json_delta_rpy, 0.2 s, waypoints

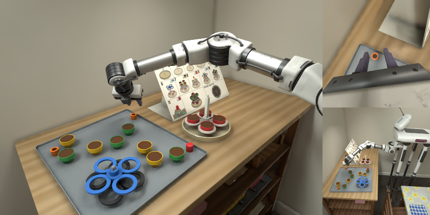R 893 183 88, 38 -50 -78, -78 -62 1, 42. Base. Camera 179 615 482, 69 -56 -46, -65 -76 -4

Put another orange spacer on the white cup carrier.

{"arm": {"position": {"x": 9.7, "y": 5.0, "z": -6.9}, "rotation": {"roll": -0.8, "pitch": -1.1, "yaw": 2.0}}, "base": {"forward": 0.0, "left": -0.1, "turn_left": 0.0}}
